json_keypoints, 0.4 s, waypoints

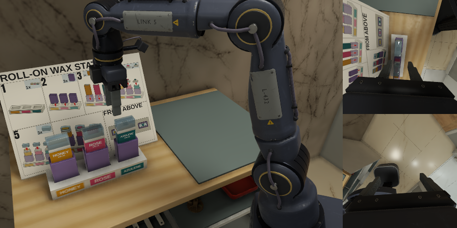R 434 -296 256, 0 0 -100, 0 -100 0, 110. L 77 628 221, 0 0 -100, -71 -71 0, 44. Base. Camera -472 318 595, 81 23 -54, 29 -96 3
{"right": {"points": [434.4, -296.4, 376.1, 434.1, -231.4, 256.1, 434.1, -361.4, 256.1]}, "left": {"points": [77.4, 627.9, 341.4, 54.7, 605.5, 221.4, 100.1, 650.9, 221.5]}, "base": [0.0, 0.0, 0.000]}

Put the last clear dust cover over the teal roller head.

{"right": {"points": [434.0, -296.0, 376.4, 433.9, -231.0, 256.4, 433.8, -361.0, 256.4]}, "left": {"points": [29.3, 655.6, 357.6, -8.3, 616.8, 237.6, 68.0, 693.2, 237.6]}, "base": [0.1, 0.4, -0.001]}
